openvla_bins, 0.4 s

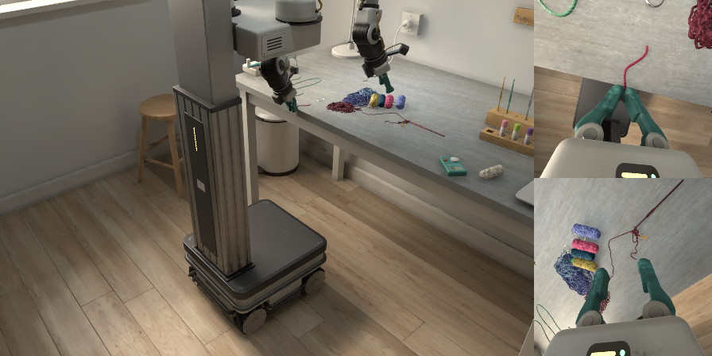R 374 -295 1493, 45 63 63, 19 62 -76, 41. L 90 -247 1670, 38 57 73, 63 41 -66, 0. Camera 1456, -3 -84 -54

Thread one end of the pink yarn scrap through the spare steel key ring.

128 128 128 128 128 128 145 145 103 123 127 136 134 0
